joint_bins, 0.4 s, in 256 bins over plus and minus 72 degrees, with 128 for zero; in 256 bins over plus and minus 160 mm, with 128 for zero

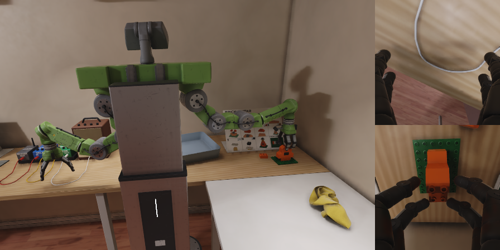R joints 78 40 32 33 135 128 54, 208 -780 101, 1 -5 -100, 100 5 1, 47, tips 18 -31 147, 18 31 147, -18 21 145, -18 -21 145. L joints 79 -23 72 66 65 -154 107, 155 566 65, 0 0 -100, 51 -86 0, 126, tips 18 74 147, 18 -74 147, -18 -74 147, -18 74 147. Torso joints 670. Base. Camera -912 -102 673, 94 -6 -33, -8 -100 -4

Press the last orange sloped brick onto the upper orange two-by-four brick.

128 126 135 128 123 135 124 94 128 129 128 128 126 128 128 130 128 128 126 128 128 128 128 128 128 128 128 255 128 128 128 128 128 128 128 128 128 128 128 128 128 128 128 128
